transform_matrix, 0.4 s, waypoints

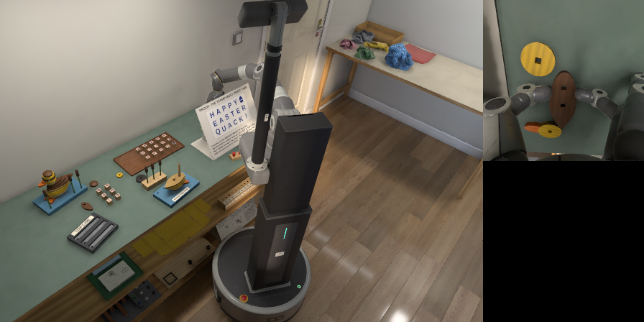R 762 145 829, 2 2 -100, 78 63 3, 37, tips 0 -31 158, 30 116 164, 0 29 160, -30 118 162. Base. Camera -1124 596 2202, 70 -24 -67, -26 -96 8
matrix: -0.626 0.780 0.022 0.762 0.780 0.626 0.018 0.145 0.000 0.028 -1.000 0.829; gripper: 0.037; thumb: 0.000 -0.031 0.158; index: 0.030 0.116 0.164; middle: 0.000 0.029 0.160; ring: -0.030 0.118 0.162
base: 0.000 0.000 0.000

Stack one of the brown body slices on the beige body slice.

matrix: -0.626 0.780 0.022 0.762 0.780 0.625 0.018 0.145 0.000 0.029 -1.000 0.831; gripper: 0.022; thumb: 0.000 -0.024 0.155; index: 0.030 0.113 0.167; middle: 0.000 0.018 0.156; ring: -0.030 0.108 0.170
